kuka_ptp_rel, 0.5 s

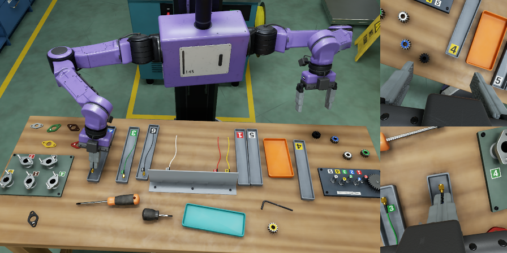R joints 114 83 75 116 -71 -107 77, 488 -426 45, 30 -23 -92, -21 -96 17, 3. L joints 103 86 109 128 -42 -122 85, 419 330 154, 37 0 -93, 0 -100 0, 94. Torso joints 565. Base. Camera 1093 -172 950, -62 7 -78, 12 99 0

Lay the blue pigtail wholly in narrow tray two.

R: PTP_REL {A1 -0.79, A2 0.71, A3 -0.97, A4 0.31, A5 -2.07, A6 2.94, A7 -3.37}
R: GRIP(17.9)
